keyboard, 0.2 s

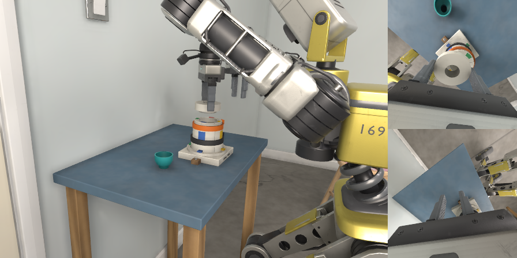R 174 151 1056, 0 100 0, 70 0 -72, 32. L 48 156 853, 0 100 -1, -15 1 99, 78. Base. Camera 333, 1 27 96, 100 -4 0

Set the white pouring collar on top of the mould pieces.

L> d3 f8 w17 x10
